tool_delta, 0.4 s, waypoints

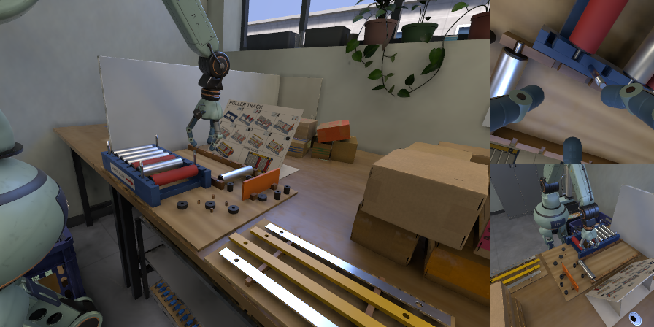R -123 209 755, -11 99 6, -73 -12 68, 56, tips 0 -36 147, 31 18 147, -31 18 146. Base. Camera 1108, 2 34 94, 100 -6 0

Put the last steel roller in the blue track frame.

R428448508512498500501t500501500i500500500m500500500 B500500500
